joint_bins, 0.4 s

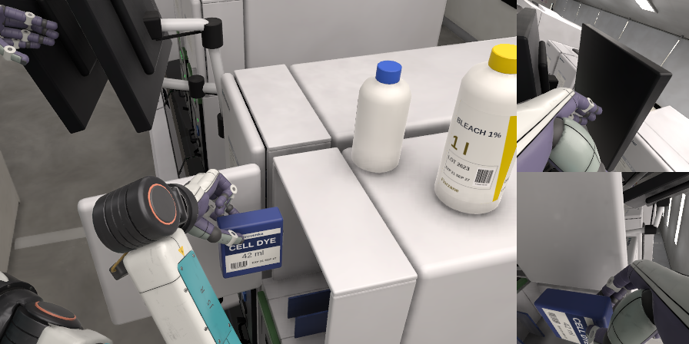R joints 37 88 39 127 103 -107 -20, 256 -392 1623, 49 -49 -72, 72 70 1, 26, tips 15 26 122, 24 66 123, 6 67 123, -8 28 64, -17 31 56. L joints 134 39 -54 115 -91 92 -46, 310 16 1802, 36 -83 -42, -92 -40 0, 93, tips 15 10 122, 21 -103 119, 4 -105 123, -13 -106 119, -28 -102 98. Torso joints 687. Camera -200 -714 2166, 67 41 -62, 51 -86 -1

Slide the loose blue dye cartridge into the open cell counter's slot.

129 115 131 136 123 120 130 29 129 129 128 128 128 128 128 128 128 128 128 128 128 128 128 131 127 130 130 131 131 132 255 128 128 128 128 128 128 128 128 128 128 128 128 128 128 128 128
